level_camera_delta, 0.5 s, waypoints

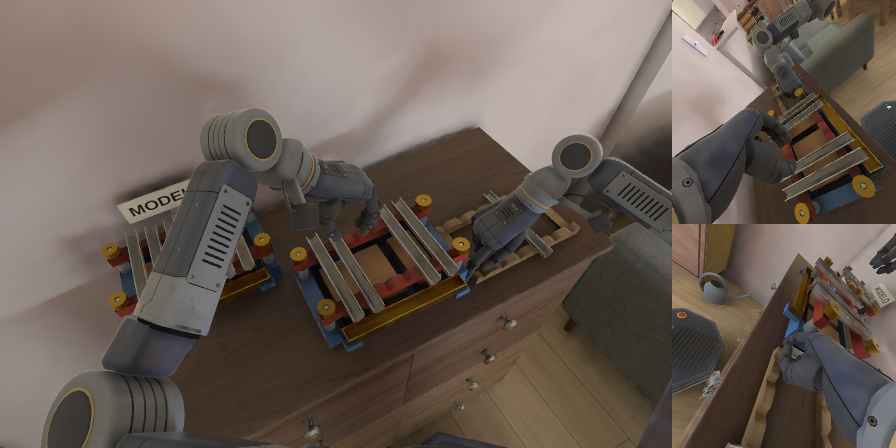R 245 667 432, 0 100 0, -93 0 -36, 0, tips 33 78 94, 29 109 121, 5 40 64, -10 37 59, -22 38 54. L -14 493 385, 0 100 0, -90 0 -43, 26, tips 15 -26 124, 24 -67 125, 7 -67 126, -10 -40 66, -21 -39 59. Base. Camera 1588, -5 78 62, 100 7 0

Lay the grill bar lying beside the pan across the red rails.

R479500544t501500500i501500500m500500500r500500500l500500500 L500500500500500500499t500500500i500500500m500500500r500500500l500500500 B500500500
